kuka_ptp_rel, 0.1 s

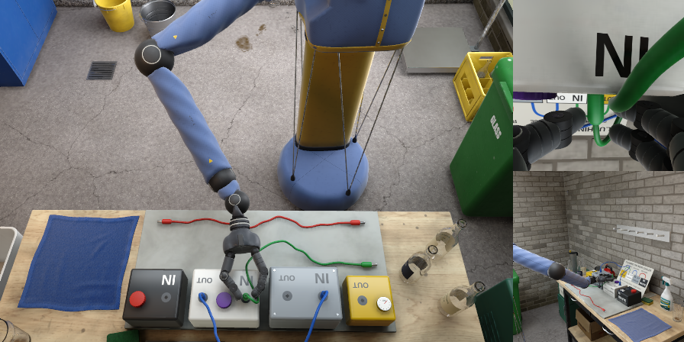R joints 66 59 -101 92 28 -26 -9, 1005 -432 151, 98 10 -17, -10 100 2, 25, tips 0 -25 177, 15 24 178, -15 22 178. Torso joints 873. Base. Camera 1317 -385 1283, -53 -1 -85, 2 100 -2

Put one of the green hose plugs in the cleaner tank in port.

PTP_REL {A1 2.37, A2 0.45, A3 -0.60, A4 0.68, A5 -6.00, A6 -0.48, A7 1.79}
GRIP(24.3)
SET_index({index_x 0.0, index_y -0.9, index_z 0.3})
SET_torso({t1 1.7})
